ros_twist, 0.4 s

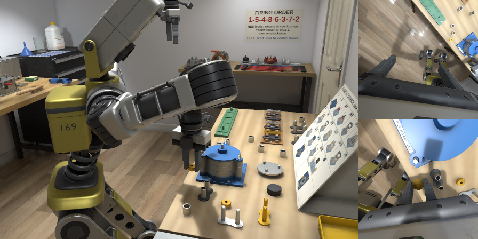R 284 -138 890, 0 0 -100, 74 -67 0, 26. L 339 340 1229, 0 0 -100, 0 -100 0, 110. Base. Camera 54 -972 1366, 21 91 -35, 97 -24 -3

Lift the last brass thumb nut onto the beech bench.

right_twist: {linear: {x: 0.000, y: -0.001, z: -0.065}, angular: {x: 0.00, y: 0.01, z: -1.49}}
right_gripper: {position: 0.000}
left_twist: {linear: {x: 0.000, y: 0.000, z: 0.000}, angular: {x: 0.00, y: 0.00, z: 0.00}}
left_gripper: {position: 0.110}
cmd_vel: {linear: {x: 0.000, y: 0.000}, angular: {z: 0.000}}
